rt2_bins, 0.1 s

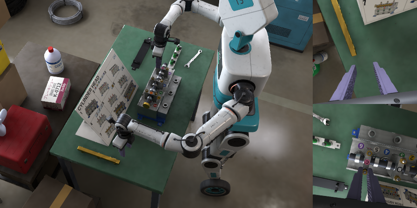R 434 -126 981, 0 0 -100, 18 98 0, 12. L 550 376 921, -1 -1 -100, -43 -90 1, 45. Base. Camera 401 1168 2517, 1 -56 -83, -100 -8 4

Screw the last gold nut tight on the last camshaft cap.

0 128 128 128 128 127 84 255 128 128 128 128 128 128 166 128 128 128
